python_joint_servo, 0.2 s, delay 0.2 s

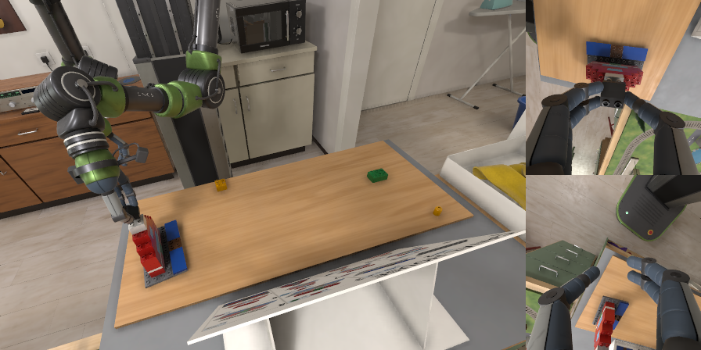R joints -33 -21 136 -41 -104 -112, 318 -154 139, 0 0 -100, -65 76 0, 37, tips 0 -28 146, 12 27 146, -12 27 146. L joints -34 20 96 -29 -90 -136, 548 -34 173, -3 -1 -100, 95 30 -3, 25, tips 0 20 144, 12 -22 146, -12 -22 146. Torso joints 728. Camera 941 230 547, -76 4 -64, 13 99 -9
right.servo_j([-0.568, -0.373, 2.367, -0.715, -1.807, -1.951])
right.gripper.move(0.037)
right.move_thumb(0.000, -0.028, 0.146)
right.move_index(0.012, 0.027, 0.146)
right.move_middle(-0.012, 0.027, 0.146)
left.servo_j([-0.593, 0.355, 1.674, -0.505, -1.571, -2.370])
left.gripper.move(0.025)
left.move_thumb(0.000, 0.020, 0.144)
left.move_index(0.012, -0.022, 0.146)
left.move_middle(-0.012, -0.022, 0.146)
torso.move(0.728)

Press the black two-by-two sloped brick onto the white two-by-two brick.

right.move_thumb(0.000, -0.027, 0.145)
right.move_middle(-0.012, 0.026, 0.146)
left.servo_j([-0.594, 0.352, 1.667, -0.493, -1.561, -2.375])
left.gripper.move(0.010)
left.move_thumb(0.000, -0.006, 0.132)
left.move_index(0.012, 0.002, 0.136)
left.move_middle(-0.012, 0.002, 0.136)
